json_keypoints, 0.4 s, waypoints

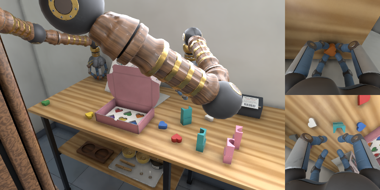R 651 -336 945, 0 0 -100, 0 100 0, 55, tips 0 -38 179, 37 0 179, 0 37 179, -37 0 179. L 867 447 828, 12 12 -99, -80 60 -2, 36, tips 0 26 179, 28 0 178, 1 -30 179, -27 0 179. Base. Camera -242 -589 1425, 76 44 -47, 48 -87 -4
{"right": {"points": [650.8, -335.9, 1065.4, 650.6, -373.4, 945.4, 650.6, -298.2, 945.4], "thumb": [0.0, -37.6, 179.0], "index": [37.3, 0.0, 178.9], "middle": [0.0, 37.3, 178.9], "ring": [-37.3, 0.0, 178.9]}, "left": {"points": [853.2, 431.8, 946.7, 845.0, 463.5, 827.9, 889.8, 429.7, 829.1], "thumb": [0.0, 26.0, 179.1], "index": [28.3, -0.3, 178.5], "middle": [0.6, -29.7, 179.1], "ring": [-26.5, -0.1, 178.9]}, "base": [0.0, 0.0, 0.000]}

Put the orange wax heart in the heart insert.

{"right": {"points": [650.6, -335.7, 1065.5, 650.5, -373.5, 945.5, 650.5, -297.9, 945.5], "thumb": [0.0, -37.4, 178.2], "index": [37.6, 0.0, 179.0], "middle": [0.0, 37.6, 179.0], "ring": [-37.6, 0.0, 179.0]}, "left": {"points": [818.8, 410.3, 974.2, 817.3, 437.7, 855.6, 849.6, 412.5, 856.4], "thumb": [0.0, 18.4, 175.4], "index": [18.1, 0.5, 174.3], "middle": [0.2, -17.6, 173.5], "ring": [-16.7, -1.6, 174.7]}, "base": [-0.1, 0.1, 0.000]}
